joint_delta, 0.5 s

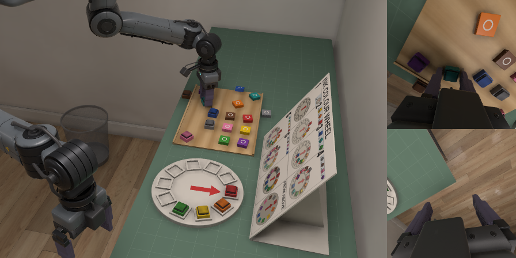R joints -14 -1 3 112 -1 -97 -2, 349 -259 957, 0 0 -100, 0 -100 0, 94. L joints -18 -1 51 89 -43 -71 41, 184 490 827, 0 0 -100, 75 -66 0, 42. Torso joints 643. Base. Camera 790 -589 1641, -41 68 -61, 85 53 2

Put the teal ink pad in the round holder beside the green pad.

L512481529530468469504478 B500500500
